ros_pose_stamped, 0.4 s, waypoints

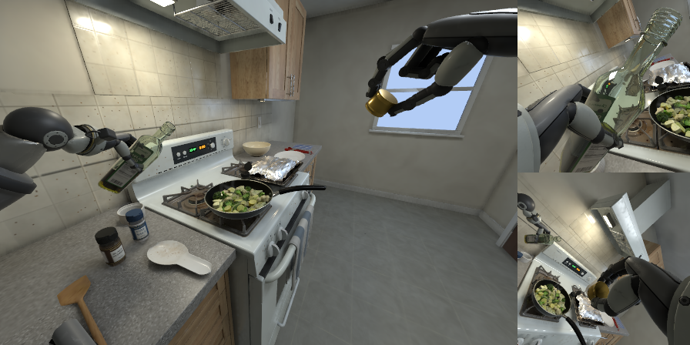R 532 10 448, 36 53 -77, 30 71 64, 24, tips 13 21 104, 20 58 105, 6 58 105, -9 36 47, -19 35 42. L 478 555 293, 52 -1 -86, -70 -58 -42, 59, tips 14 -3 106, 17 -77 107, 3 -71 107, -10 -75 102, -24 -74 92. Head 28 22. Camera 222 44 442, 82 43 -37, 47 -88 0
right_pose: {position: {x: 0.5317, y: 0.0097, z: 0.4478}, orientation: {x: 0.209, y: 0.916, z: 0.319, w: 0.124}}
right_gripper: {position: 0.0244}
right_thumb: {thumb_x: 0.0131, thumb_y: 0.0210, thumb_z: 0.1040}
right_index: {index_x: 0.0195, index_y: 0.0579, index_z: 0.1053}
right_middle: {middle_x: 0.0060, middle_y: 0.0580, middle_z: 0.1051}
right_ring: {ring_x: -0.0089, ring_y: 0.0357, ring_z: 0.0470}
right_little: {little_x: -0.0185, little_y: 0.0353, little_z: 0.0423}
left_pose: {position: {x: 0.4778, y: 0.5552, z: 0.2930}, orientation: {x: -0.855, y: 0.444, z: -0.241, w: 0.119}}
left_gripper: {position: 0.0588}
left_thumb: {thumb_x: 0.0136, thumb_y: -0.0025, thumb_z: 0.1060}
left_index: {index_x: 0.0169, index_y: -0.0768, index_z: 0.1068}
left_middle: {middle_x: 0.0035, middle_y: -0.0710, middle_z: 0.1069}
left_ring: {ring_x: -0.0105, ring_y: -0.0751, ring_z: 0.1024}
left_little: {little_x: -0.0237, little_y: -0.0742, little_z: 0.0920}
head: {pan: 0.488, tilt: 0.383}

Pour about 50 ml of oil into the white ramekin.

right_pose: {position: {x: 0.5325, y: 0.0079, z: 0.4481}, orientation: {x: 0.214, y: 0.914, z: 0.322, w: 0.122}}
right_gripper: {position: 0.0093}
right_thumb: {thumb_x: 0.0170, thumb_y: 0.0550, thumb_z: 0.0889}
right_index: {index_x: 0.0176, index_y: 0.0405, index_z: 0.0992}
right_middle: {middle_x: 0.0050, middle_y: 0.0408, middle_z: 0.0980}
right_ring: {ring_x: -0.0081, ring_y: 0.0350, ring_z: 0.0478}
right_little: {little_x: -0.0179, little_y: 0.0344, little_z: 0.0431}
left_pose: {position: {x: 0.4440, y: 0.6617, z: 0.2830}, orientation: {x: -0.906, y: 0.359, z: -0.177, w: 0.135}}
left_gripper: {position: 0.0441}
left_thumb: {thumb_x: 0.0116, thumb_y: -0.0355, thumb_z: 0.1040}
left_index: {index_x: 0.0185, index_y: -0.0676, index_z: 0.1087}
left_middle: {middle_x: 0.0036, middle_y: -0.0559, middle_z: 0.1038}
left_ring: {ring_x: -0.0105, ring_y: -0.0711, ring_z: 0.1024}
left_little: {little_x: -0.0233, little_y: -0.0721, little_z: 0.0928}
